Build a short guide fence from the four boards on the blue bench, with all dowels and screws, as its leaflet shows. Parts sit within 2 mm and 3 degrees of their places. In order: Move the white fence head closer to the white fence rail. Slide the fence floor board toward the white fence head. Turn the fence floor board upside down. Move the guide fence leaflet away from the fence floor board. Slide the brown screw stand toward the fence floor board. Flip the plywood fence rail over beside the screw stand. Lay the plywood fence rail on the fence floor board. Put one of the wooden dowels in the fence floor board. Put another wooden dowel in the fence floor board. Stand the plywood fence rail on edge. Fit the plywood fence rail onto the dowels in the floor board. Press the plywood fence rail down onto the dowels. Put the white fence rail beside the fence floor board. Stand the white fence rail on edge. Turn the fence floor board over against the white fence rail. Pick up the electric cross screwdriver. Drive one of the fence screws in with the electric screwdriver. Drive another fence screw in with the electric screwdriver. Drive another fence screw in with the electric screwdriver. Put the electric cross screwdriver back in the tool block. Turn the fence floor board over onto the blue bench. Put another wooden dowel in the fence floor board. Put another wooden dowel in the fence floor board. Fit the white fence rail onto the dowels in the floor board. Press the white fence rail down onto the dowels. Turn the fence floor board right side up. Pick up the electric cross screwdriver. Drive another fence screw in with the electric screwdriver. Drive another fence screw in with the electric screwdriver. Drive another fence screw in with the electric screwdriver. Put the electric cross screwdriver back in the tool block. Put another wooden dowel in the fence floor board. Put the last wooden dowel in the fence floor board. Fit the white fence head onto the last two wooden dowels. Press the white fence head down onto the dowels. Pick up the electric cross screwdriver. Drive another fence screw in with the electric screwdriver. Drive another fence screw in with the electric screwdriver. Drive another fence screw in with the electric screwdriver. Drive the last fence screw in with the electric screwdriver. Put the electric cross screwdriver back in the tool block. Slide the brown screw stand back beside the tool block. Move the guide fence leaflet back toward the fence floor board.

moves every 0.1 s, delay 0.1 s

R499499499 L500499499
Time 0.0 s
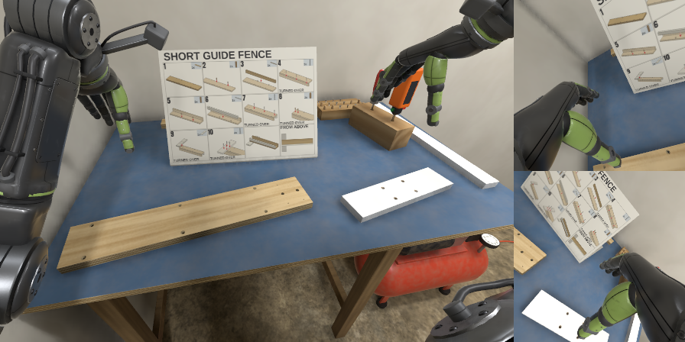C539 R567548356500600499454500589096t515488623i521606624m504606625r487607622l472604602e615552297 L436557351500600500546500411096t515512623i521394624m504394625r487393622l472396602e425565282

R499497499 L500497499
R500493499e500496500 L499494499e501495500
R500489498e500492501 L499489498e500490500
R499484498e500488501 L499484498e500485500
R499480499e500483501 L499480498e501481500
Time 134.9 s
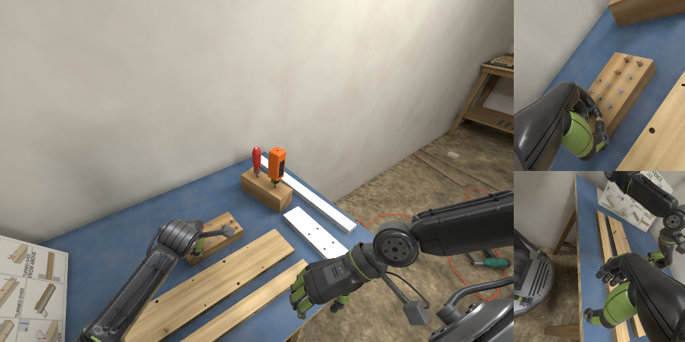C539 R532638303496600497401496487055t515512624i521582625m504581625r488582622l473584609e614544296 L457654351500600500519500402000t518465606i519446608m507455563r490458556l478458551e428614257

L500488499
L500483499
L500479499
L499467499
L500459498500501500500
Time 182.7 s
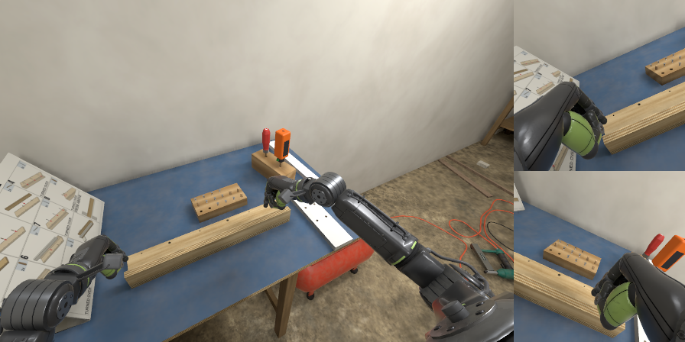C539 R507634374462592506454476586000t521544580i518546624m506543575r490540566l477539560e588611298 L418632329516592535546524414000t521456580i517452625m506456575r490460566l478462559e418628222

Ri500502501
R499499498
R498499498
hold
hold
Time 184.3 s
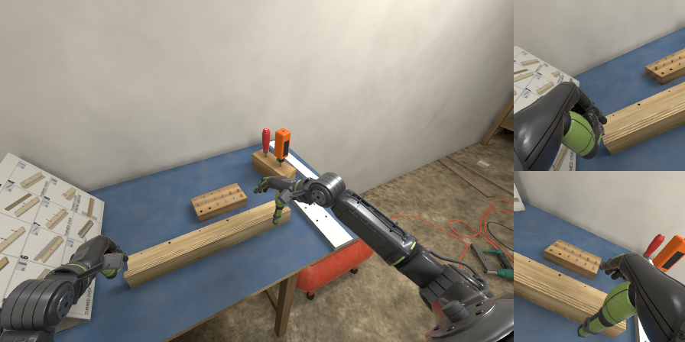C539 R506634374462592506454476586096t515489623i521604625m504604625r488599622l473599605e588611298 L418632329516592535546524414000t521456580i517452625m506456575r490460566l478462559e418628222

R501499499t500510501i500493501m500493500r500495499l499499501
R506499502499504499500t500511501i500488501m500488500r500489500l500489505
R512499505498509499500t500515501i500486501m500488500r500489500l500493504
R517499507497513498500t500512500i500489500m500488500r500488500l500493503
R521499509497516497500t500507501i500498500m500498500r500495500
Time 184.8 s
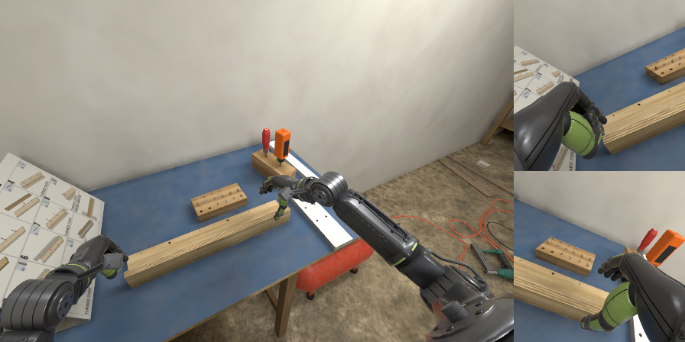C539 R510634376464593507462478590077t515501624i521592626m504594625r488594622l472594607e588611297 L418632329516592535546524414000t521456580i517452625m506456575r490460566l478462559e418628222

R523499511497517497500t501527498i500487500m500492499r500494500l500494502
R523499511496518497500t500502500i500501500m500499500
R523499511496518497500t501524496i500488499m500492499
R522499511496517497500t500489500i500502499m500498500
R523499511496517497500t500491500
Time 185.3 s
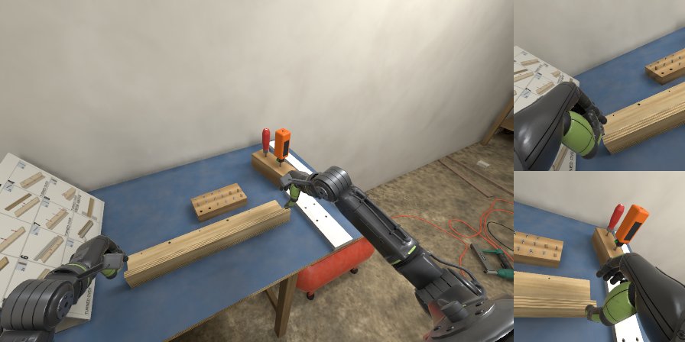C539 R523635383472595510492487599047t515522624i521582626m504585625r488587622l472589609e586613297 L418632329516592535546524414000t521456580i517452625m506456575r490460566l478462559e418628222

R523498511497517497500
R523499511497517496500
R523499511496518497500
R522499511496518497500
R523499511496517497500
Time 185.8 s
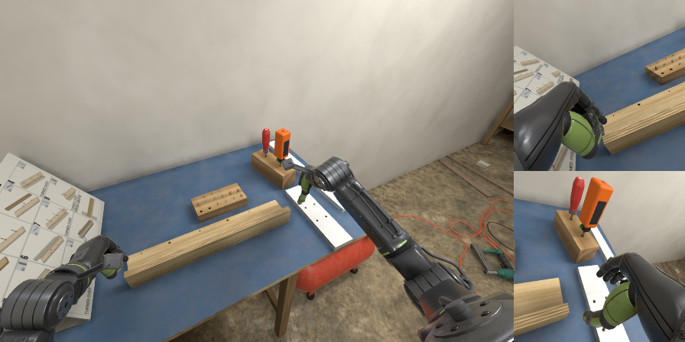C539 R536635389480597511524494597062t515509624i521585625m504585625r488586622l472588609e583613300 L418632329516592535546524414000t521456580i517452625m506456575r490460566l478462559e418628222

R523498511496517497500
R523498511496517497500
R523499512497517496500
R523499512497517496500e491492515
R523499511496518497500e491490516
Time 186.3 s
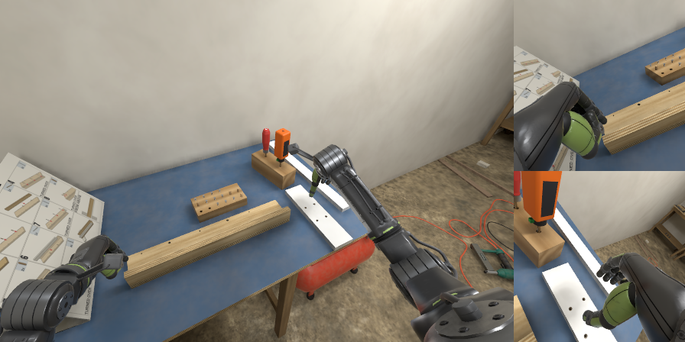C539 R549636396490599509553498585062t515509624i521585625m504585625r488586622l472588609e577611306 L418632329516592535546524414000t521456580i517452625m506456575r490460566l478462559e418628222

R523498511496518497500
R523498512496517497500
R523499512497517497500
R522501511497517497500
R520505509496516497500
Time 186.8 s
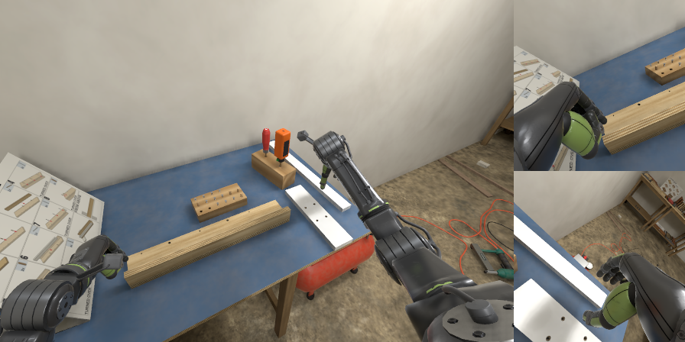C539 R562636403497600503578501563062t515509624i521585625m504585625r488586622l472588609e571605315 L418632328516592535546524414000t521456580i517452625m506456575r490460566l478462559e418628222

R518517508497512498500
R517529508499506498500
R513531506
R507525503
R503513500501500500500
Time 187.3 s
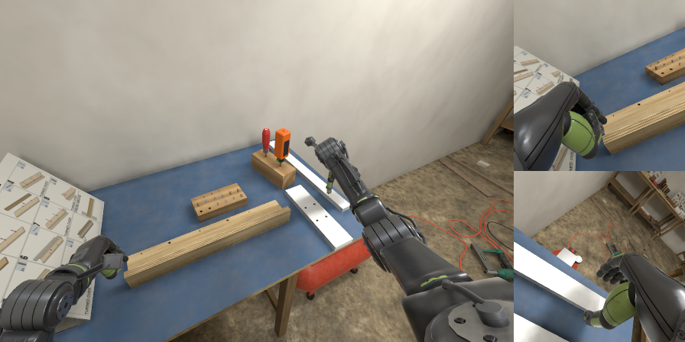C539 R570648407500600499586500551062t515509624i521585625m504585625r488586622l472588609e566602319 L418632328516592535546524414000t521456580i517452625m506456575r490460566l478462559e418628221

hold
hold
hold
hold
R499505499
R499511498
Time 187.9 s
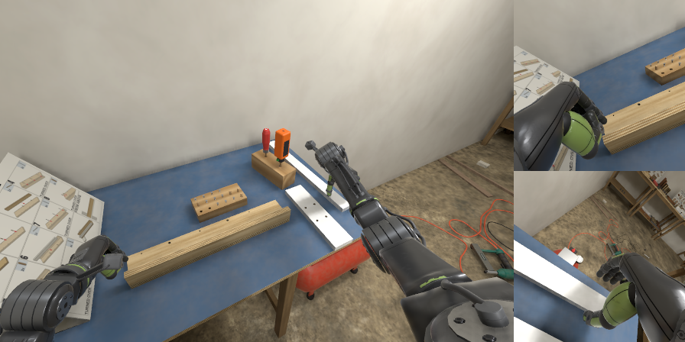C539 R571651408500600500586500551062t515509624i521585625m504585625r488586622l472588609e565603319 L418632328516592535546524414000t521456580i517452625m506456575r490460566l478462559e418628221

R498513498
R499512498
R499510498
R499508498
R499506499
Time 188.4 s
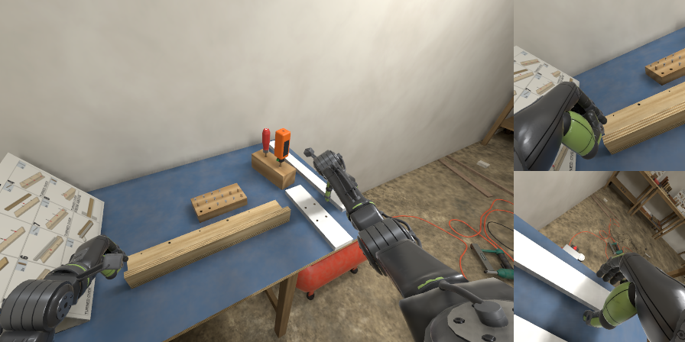C539 R571658407500600500586500551062t515509624i521585625m504585625r488586622l472588609e564604319 L418632328516592535546524414000t521456580i517452625m506456575r490460566l478462559e418628221

R500505499
R500502499
hold
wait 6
Rt500505500i500494500m500495500r500495500l500495500
hold
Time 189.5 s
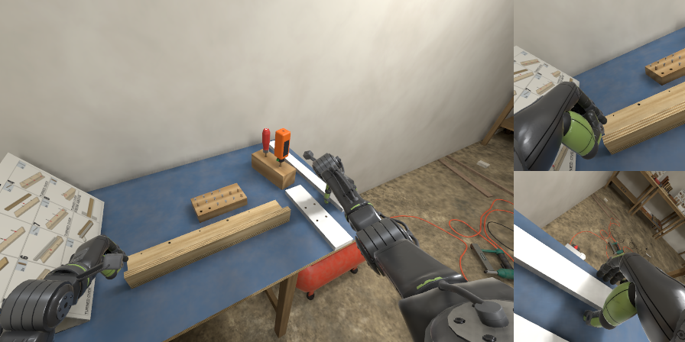C539 R571661408500600500586500551062t515509624i521585625m504585625r488586622l472588609e563604319 L418632328516592535546524414000t521456580i517452625m506456575r490460566l478462559e418628221

Rt500505500r500495500l500496500
Rt500504500i500495500m500495500r500495500l500496500
Rt500504500i500496500m500495500r500495500l500496500
Rt500504500i500495500r500495500l500496500
Rt500504500i500496500m500496500r500495500l500496500
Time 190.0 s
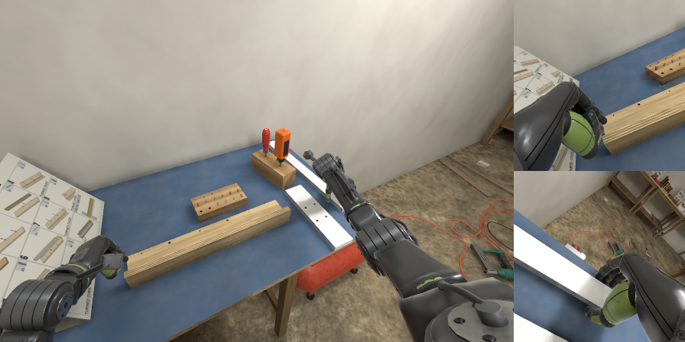C539 R571661408500600500586500551047t515515624i521577625m504577625r488579622l472581609e563604319 L418632328516592535546524414000t521456580i517452625m506456575r490460566l478462559e418628221

Rt500504500i500496500m500496500r500495500l500496500
Rt500504500i500496500m500496500r500495500l500496500
Rt500504500i500496500m500496500r500495500l500496500
Rt500499500i500501500m500496500r500495500l500495500
Rt500501499i500501500m500501500r500499500l500494500
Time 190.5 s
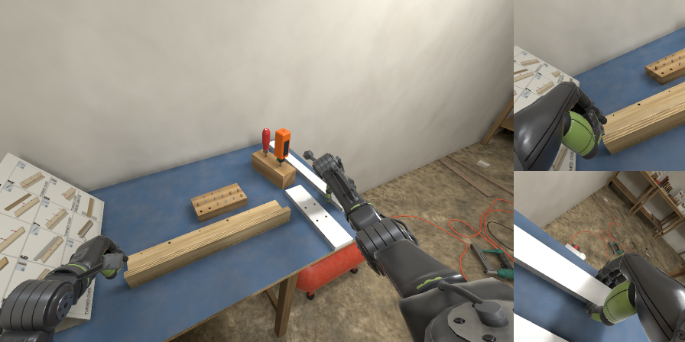C539 R571661408500600500586500551038t515519625i521572625m504572625r488572622l472575609e563604319 L418632328516592535546524414000t521456580i517452625m506456575r490460566l478462559e418628221

Rt502525494i500489498m500495499r500496499
Rt505548481i500476493m500490497r500494498
Rt508558468i499468488m501483494r500490497
Rt507555468m501483493
Rt508556467i500466486m501480492r501489497l500498500
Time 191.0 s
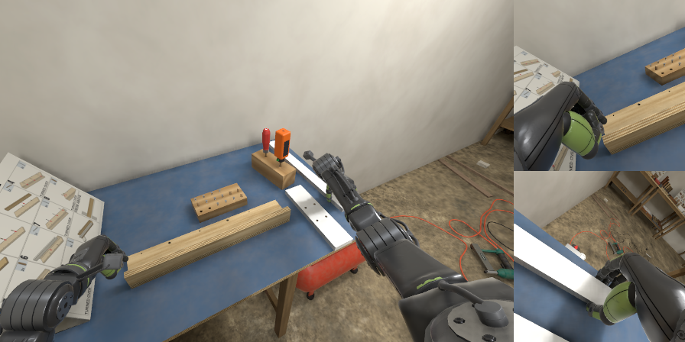C539 R571661408500600500586500551034t515523624i520571625m504571625r487571622l472569609e563604319 L418632328516592535546524414000t521456580i517452625m506456575r490460566l478462559e418628221

Ri504465486
Rt504554468
Rt502555467
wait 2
Rt500555467m500482493
hold
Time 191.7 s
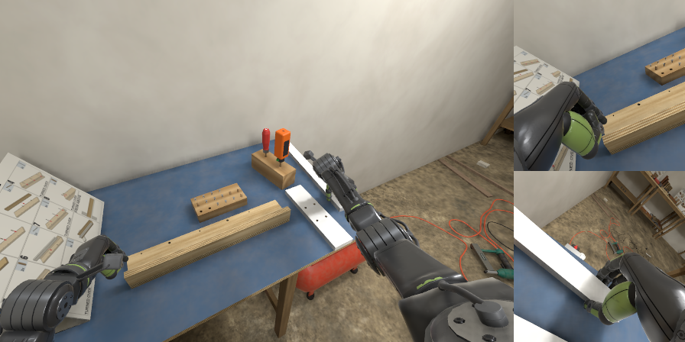C539 R571661408500600500586500551033t521524624i521572625m504570625r488568621l472567609e563604319 L418632328516592535546524414000t521456580i517452625m506456575r490460566l478462559e418628221

hold
R503498491
R507498482
R512498474
R513498469t499555467
R515498467e530511474
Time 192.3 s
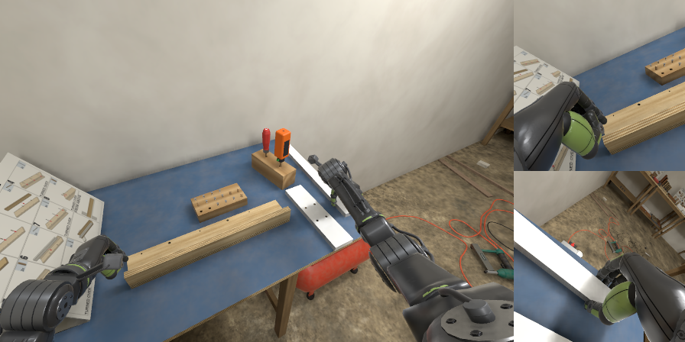C539 R574660400500600500586500551033t520523624i521571625m504570625r488569621l472567609e569608313 L418632328516592535545524414000t521456580i517452625m506456575r490460566l478462559e418628221

R514498468
R515498468
R514499468
R514499468
R515499468
